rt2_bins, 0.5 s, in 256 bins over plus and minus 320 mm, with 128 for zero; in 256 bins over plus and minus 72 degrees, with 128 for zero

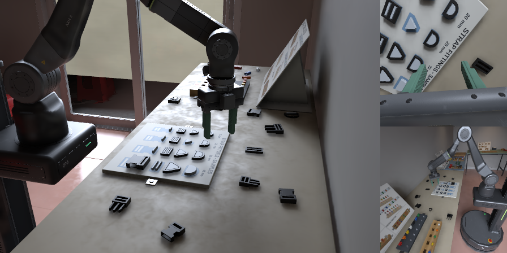R 601 8 66, 0 0 -100, 77 64 0, 63. Base. Camera 737 -823 457, -23 88 -41, 97 25 0

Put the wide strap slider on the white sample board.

0 162 140 118 128 128 69 109 128 128 128
